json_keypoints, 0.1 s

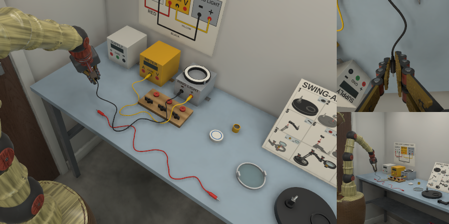R 548 192 101, 37 18 -91, -85 47 -25, 10. Base. Camera -47 -455 843, 61 29 -74, 52 -85 9
{"arm": {"points": [503.2, 171.0, 210.8, 560.2, 185.2, 105.1, 534.9, 199.1, 97.6]}, "base": [0.0, 0.0, 0.000]}

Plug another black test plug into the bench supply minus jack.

{"arm": {"points": [514.2, 172.6, 218.1, 576.0, 190.5, 116.3, 560.6, 202.3, 111.0]}, "base": [0.1, 0.0, 0.000]}
